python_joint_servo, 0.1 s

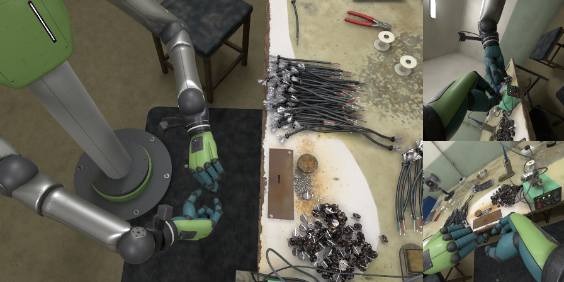R joints 58 -2 -33 40 77 -67 18, 660 101 195, -49 72 -49, 87 39 -30, 20, tips 15 23 125, 15 70 125, 6 44 74, -10 40 66, -21 39 60. L joints 23 28 -28 102 29 -32 -22, 647 136 191, 71 -4 -71, -49 69 -53, 0, tips 16 -41 125, 16 -54 126, 6 -44 66, -10 -42 59, -21 -41 53. Camera 877 -27 1031, -35 26 -90, 67 74 -5
right.servo_j([1.013, -0.030, -0.580, 0.695, 1.343, -1.168, 0.311])
right.gripper.move(0.020)
right.move_thumb(0.015, 0.023, 0.125)
right.move_index(0.015, 0.070, 0.125)
right.move_middle(0.006, 0.044, 0.074)
right.move_ring(-0.010, 0.040, 0.066)
right.move_little(-0.021, 0.039, 0.060)
left.servo_j([0.393, 0.495, -0.484, 1.772, 0.510, -0.551, -0.381])
left.gripper.move(0.000)
left.move_thumb(0.016, -0.041, 0.125)
left.move_index(0.016, -0.054, 0.126)
left.move_middle(0.006, -0.044, 0.066)
left.move_ring(-0.010, -0.042, 0.059)
left.move_little(-0.021, -0.041, 0.053)

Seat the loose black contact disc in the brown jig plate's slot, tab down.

right.servo_j([1.013, -0.030, -0.584, 0.693, 1.348, -1.160, 0.314])
right.move_thumb(0.015, 0.022, 0.124)
right.move_middle(0.006, 0.044, 0.075)
right.move_ring(-0.010, 0.040, 0.065)
right.move_little(-0.020, 0.039, 0.060)
left.servo_j([0.390, 0.491, -0.480, 1.773, 0.508, -0.549, -0.377])
left.move_thumb(0.016, -0.047, 0.123)
left.move_index(0.017, -0.048, 0.124)
left.move_ring(-0.010, -0.041, 0.059)
